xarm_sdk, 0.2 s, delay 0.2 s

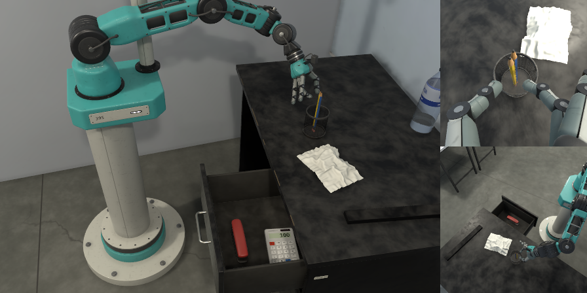R 188 707 855, 63 29 -72, 42 -91 0, 24, tips 0 -21 121, 19 82 112, 0 17 122, -19 82 112. Camera 1241 68 1668, -72 21 -67, 27 96 0
arm.set_servo_cartesian([188.1, 707.0, 855.0, -179.9, -43.8, 24.7])
arm.set_gripper_position(192)
arm.move_thumb(0.0, -21.5, 121.1)
arm.move_index(19.3, 81.9, 112.2)
arm.move_middle(0.0, 17.2, 121.8)
arm.move_ring(-19.3, 81.9, 112.2)

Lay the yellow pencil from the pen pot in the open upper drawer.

arm.set_servo_cartesian([203.1, 713.5, 846.0, -179.8, -43.8, 24.7])
arm.set_gripper_position(167)
arm.move_thumb(0.0, -20.2, 122.1)
arm.move_index(19.3, 85.4, 109.2)
arm.move_middle(0.0, 18.9, 123.3)
arm.move_ring(-19.3, 85.4, 109.2)
